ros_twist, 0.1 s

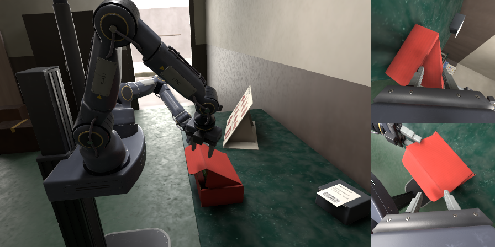R 402 -162 221, -3 36 -93, 80 -55 -24, 55. L 450 46 114, 37 -85 -38, 42 -21 88, 47. Base. Camera 301 -892 622, 6 93 -37, 99 -9 -6

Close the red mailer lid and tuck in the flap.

right_twist: {linear: {x: -0.019, y: 0.161, z: -0.035}, angular: {x: -0.68, y: -0.58, z: 0.99}}
right_gripper: {position: 0.055}
left_twist: {linear: {x: 0.000, y: 0.000, z: 0.000}, angular: {x: 0.00, y: 0.00, z: 0.00}}
left_gripper: {position: 0.048}
cmd_vel: {linear: {x: 0.000, y: 0.000}, angular: {z: 0.00}}
